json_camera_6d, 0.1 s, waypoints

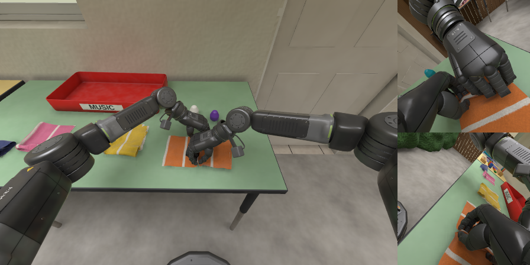R 0 104 583, -8 71 70, -100 -6 -5, 1, tips 16 41 122, 21 57 125, 4 58 125, -13 55 122, -27 57 109. L 2 34 647, 8 71 70, -100 5 6, 5, tips 16 -40 122, 21 -60 125, 4 -60 124, -13 -57 122, -28 -59 109. Base. Head 0 40. Camera 513, 0 -68 -74
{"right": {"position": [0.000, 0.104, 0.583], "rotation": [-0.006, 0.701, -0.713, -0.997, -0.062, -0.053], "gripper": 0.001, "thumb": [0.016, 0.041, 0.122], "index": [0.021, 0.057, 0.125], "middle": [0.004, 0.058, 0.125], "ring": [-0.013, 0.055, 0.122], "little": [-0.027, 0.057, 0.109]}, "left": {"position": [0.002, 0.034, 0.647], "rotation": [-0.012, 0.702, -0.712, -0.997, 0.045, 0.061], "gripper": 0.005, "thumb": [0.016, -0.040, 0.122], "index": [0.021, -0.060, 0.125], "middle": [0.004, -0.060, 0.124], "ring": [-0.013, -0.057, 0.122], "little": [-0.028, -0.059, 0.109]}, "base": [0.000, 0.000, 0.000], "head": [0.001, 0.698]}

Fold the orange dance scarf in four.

{"right": {"position": [0.000, 0.105, 0.581], "rotation": [-0.004, 0.701, -0.713, -0.997, -0.055, -0.048], "gripper": 0.001, "thumb": [0.016, 0.048, 0.119], "index": [0.020, 0.051, 0.123], "middle": [0.004, 0.055, 0.124], "ring": [-0.013, 0.053, 0.122], "little": [-0.027, 0.056, 0.109]}, "left": {"position": [0.002, 0.034, 0.650], "rotation": [-0.009, 0.701, -0.714, -0.998, 0.037, 0.049], "gripper": 0.000, "thumb": [0.017, -0.047, 0.120], "index": [0.021, -0.055, 0.123], "middle": [0.004, -0.057, 0.124], "ring": [-0.013, -0.057, 0.122], "little": [-0.028, -0.059, 0.109]}, "base": [0.000, -0.001, 0.000], "head": [0.013, 0.698]}
